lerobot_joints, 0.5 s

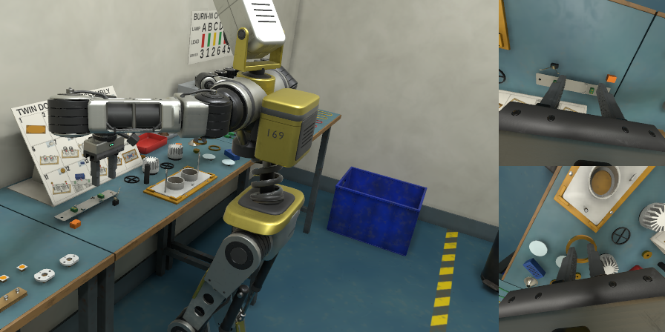R joints 34 66 -41 126 -108 98 -91, 339 -285 120, 1 0 -100, 64 77 1, 20. L joints 91 50 -104 118 -96 78 -113, 380 186 122, 1 0 -100, 2 100 0, 54. Torso joints 440. Base. Camera -421 1150 713, 33 -86 -38, -90 -41 13
{"right_j1.pos": 34.4, "right_j2.pos": 66.3, "right_j3.pos": -40.7, "right_j4.pos": 126.1, "right_j5.pos": -108.4, "right_j6.pos": 98.0, "right_j7.pos": -90.6, "right_grip.pos": 18, "left_j1.pos": 91.0, "left_j2.pos": 50.5, "left_j3.pos": -104.1, "left_j4.pos": 117.9, "left_j5.pos": -96.1, "left_j6.pos": 77.7, "left_j7.pos": -113.3, "left_grip.pos": 49, "t1.pos": 440.2, "forward.pos": 0.0, "left.pos": 0.0, "turn_left.pos": 0.0}

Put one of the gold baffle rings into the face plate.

{"right_j1.pos": 52.0, "right_j2.pos": 45.9, "right_j3.pos": -62.6, "right_j4.pos": 129.7, "right_j5.pos": -111.3, "right_j6.pos": 104.4, "right_j7.pos": -65.3, "right_grip.pos": 25, "left_j1.pos": 91.0, "left_j2.pos": 50.5, "left_j3.pos": -104.2, "left_j4.pos": 117.9, "left_j5.pos": -96.1, "left_j6.pos": 77.7, "left_j7.pos": -113.4, "left_grip.pos": 49, "t1.pos": 440.7, "forward.pos": -0.1, "left.pos": 0.1, "turn_left.pos": 0.0}
